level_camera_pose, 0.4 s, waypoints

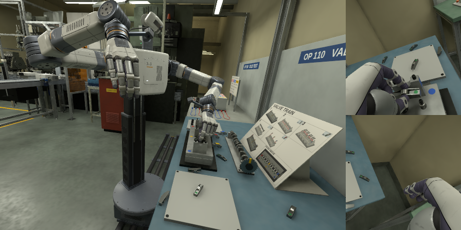R -119 63 438, 0 100 0, 47 0 -89, 96, tips 15 -12 123, 21 106 124, 4 106 125, -13 107 122, -28 104 102. L 150 302 679, -25 93 -28, -11 26 96, 0, tips 16 -53 120, 22 -77 126, 6 -43 74, -10 -40 66, -22 -39 59. Base. Camera 1270, 2 28 96, 100 -7 0
R470516360500600500547500411096t500500500i500500500m500500500r500500500l500500500 L537576420475593472489526596000t500500500i500500500m500500500r500500500l500500500 B500500500

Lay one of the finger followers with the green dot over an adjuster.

L537576420475593472490526596000t500498499i500503500
